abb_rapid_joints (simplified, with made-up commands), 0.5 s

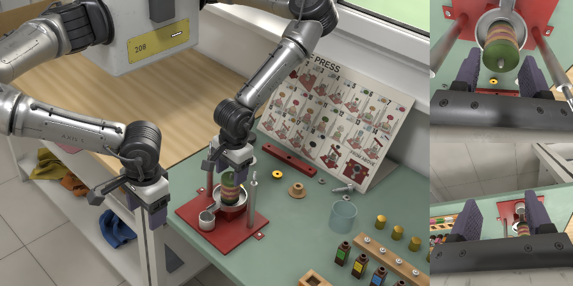R joints 111 61 -124 112 94 -72 -43, 471 -341 246, 0 0 -100, -100 0 0, 60. L joints 99 2 -123 100 94 -56 3, 427 -49 147, 0 0 -100, -100 1 0, 54. Torso joints 373. Base. Camera 1067 -728 994, -56 54 -63, 68 73 2
T_ROB_R: MoveAbsJ [111.1,60.6,-124.3,111.8,94.0,-72.0,-42.6], v10, fine, tool0;
T_ROB_R: g_MoveTo 60.4;
T_ROB_L: MoveAbsJ [98.6,2.3,-123.4,99.8,93.8,-56.4,3.2], v10, fine, tool0;
T_ROB_L: g_MoveTo 54.4;
Set_torso [372.9];
Set_base [0.0,0.0,0.0];

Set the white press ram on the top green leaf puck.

T_ROB_R: MoveAbsJ [111.0,60.6,-124.3,111.7,93.8,-71.8,-42.7], v10, fine, tool0;
T_ROB_L: MoveAbsJ [103.1,12.3,-127.0,117.4,86.1,-54.3,-17.1], v200, fine, tool0;
Set_torso [374.3];
Set_base [-0.1,0.0,0.0];
